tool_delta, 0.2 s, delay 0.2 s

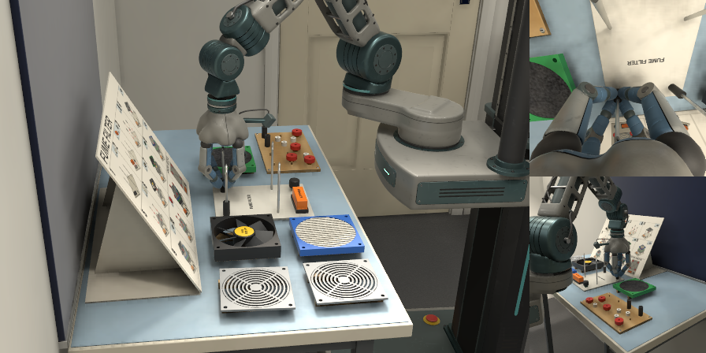R -80 657 1341, 0 100 0, -69 0 -72, 8, tips 0 -14 157, 14 0 157, 0 13 157, -13 0 157. Base. Camera 696, 1 44 90, 100 -1 0

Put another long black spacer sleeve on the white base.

R500500499500500500512t500492500i508500500m500508500r491500500 B500500500
